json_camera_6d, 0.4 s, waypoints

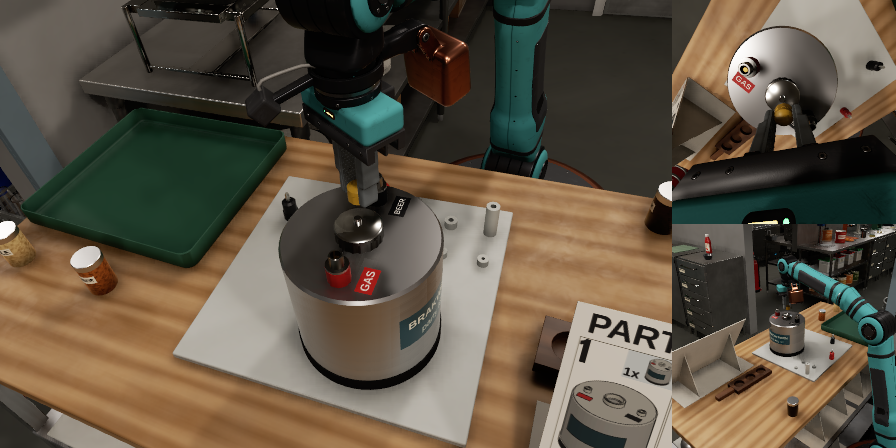R 25 -41 577, 11 71 70, -57 -53 63, 24. Base. Camera 652, -11 -71 -70
{"arm": {"position": [0.025, -0.041, 0.577], "rotation": [-0.813, 0.469, -0.345, -0.571, -0.529, 0.628], "gripper": 0.024}, "base": [0.000, 0.000, 0.000]}

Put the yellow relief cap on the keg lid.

{"arm": {"position": [0.023, -0.025, 0.587], "rotation": [-0.791, 0.489, -0.368, -0.601, -0.510, 0.615], "gripper": 0.000}, "base": [0.000, 0.000, 0.000]}
